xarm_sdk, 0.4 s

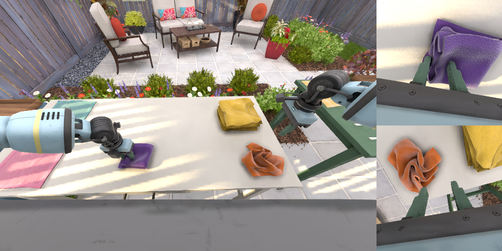R 485 -383 940, 1 9 -100, 100 -5 1, 46. L 420 282 806, 0 -4 -100, -5 -100 4, 34. Base. Head 0 52. Camera 161 0 1362, 62 0 -78, 0 -100 0
right.set_servo_cartesian([484.8, -382.9, 940.0, 179.7, -5.1, 87.2])
right.set_gripper_position(358)
left.set_servo_cartesian([419.5, 281.9, 806.4, 177.7, -0.3, -2.9])
left.set_gripper_position(263)
base.move(0.0, 0.0, 0.0)
head.move(-0.1, 51.5)

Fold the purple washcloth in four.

right.set_servo_cartesian([485.0, -382.8, 940.3, 179.7, -5.1, 87.2])
left.set_servo_cartesian([419.6, 274.1, 805.9, 177.7, 0.0, -2.9])
left.set_gripper_position(171)
head.move(0.1, 51.5)
